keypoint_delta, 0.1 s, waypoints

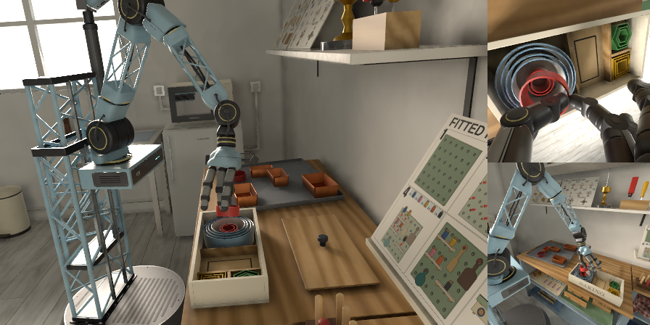R -88 457 1038, -9 92 -39, -21 -40 -89, 0, tips 0 -12 175, 30 94 176, 0 8 177, -30 95 176. Camera 604, -2 30 95, 100 6 0

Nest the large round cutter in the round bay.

R500502501500500500500500500t500511495i500500500m500484492r500501500
